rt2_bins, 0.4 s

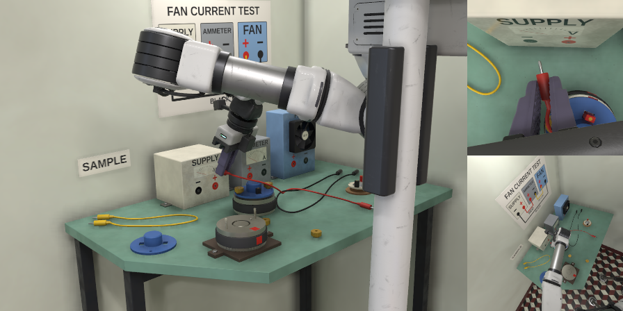R 732 -36 102, 41 13 -90, 30 -95 0, 11. Base. Camera -249 675 435, 77 -59 -24, -61 -79 -3

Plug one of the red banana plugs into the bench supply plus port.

0 139 118 91 128 129 85 255 128 128 128
